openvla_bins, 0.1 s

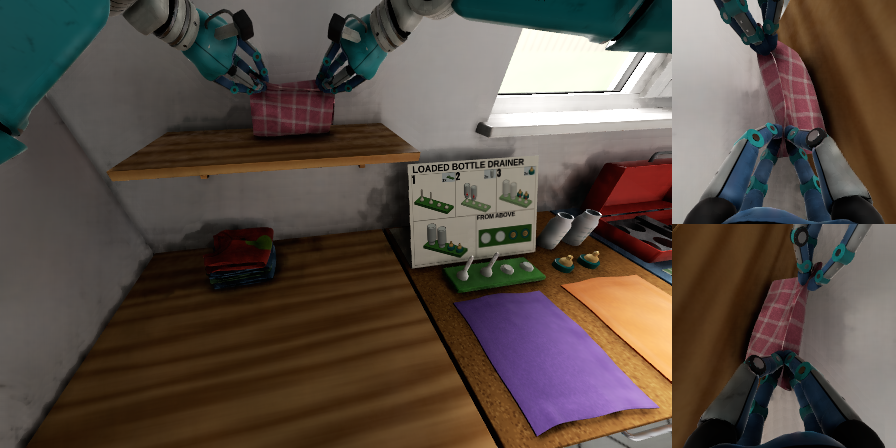R -22 -271 427, -71 14 69, 19 -90 38, 1, tips 0 -5 124, 5 0 127, 0 9 125, -9 0 125. L -144 -262 414, 45 0 89, 52 81 -26, 4, tips 0 8 124, 9 0 125, 0 -9 125, -8 0 124. Base. Head -11 37. Camera 1270, 0 -80 -61

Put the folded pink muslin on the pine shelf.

129 133 126 130 128 127 0 128 128 128 128 128 128 128 128 128 128 128 128 128 132 127 129 129 130 0 128 128 128 128 128 128 128 128 128 128 128 128 128 128 128 128 128
